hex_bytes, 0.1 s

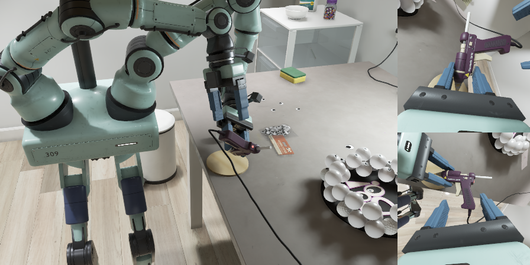R 77 448 792, 18 92 -36, 68 -38 -63, 74. L 102 564 818, 0 29 -96, -85 -51 -15, 43. Camera 635, 0 53 85, 100 0 0

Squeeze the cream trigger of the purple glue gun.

8067F480A8008008003677F57FF800800800800A56
